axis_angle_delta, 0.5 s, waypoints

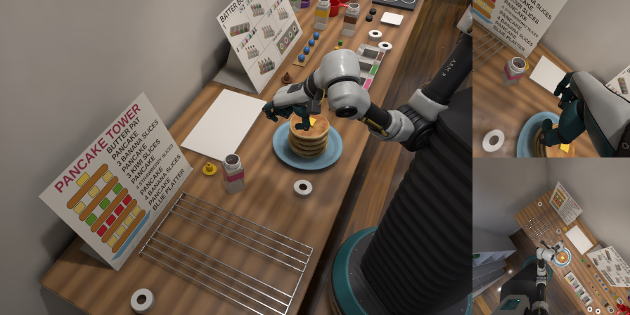R 444 -292 1063, -1 0 -100, 63 -78 -1, 29, tips 16 16 107, 16 77 107, 6 44 74, -10 40 67, -21 39 60. Base. Camera 802 280 1760, -22 -59 -77, -91 40 -4

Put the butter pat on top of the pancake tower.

position: 7.4 3.9 3.4; rotation: -0.19 -0.98 0.04 0.3; gripper: 2.9; thumb: 0.0 0.0 0.0; index: 0.0 0.0 0.0; middle: 0.0 0.0 0.0; little: 0.0 0.0 0.0
base: 0.0 0.0 0.0
